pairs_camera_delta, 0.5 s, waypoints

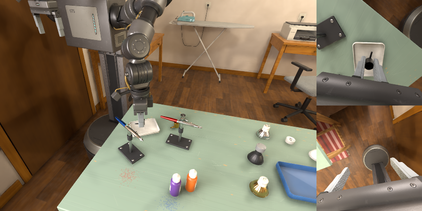R -470 -324 771, -2 83 55, -92 -23 32, 110. L -67 64 691, -2 83 56, -9 -55 83, 21. Camera 1292, 2 -83 -55

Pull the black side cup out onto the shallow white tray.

R: position x=+0 y=+0 z=+0 | L: position x=+0 y=+7 z=+4 rotation rx=+0.0 ry=-0.1 rz=+0.0 grip=-21
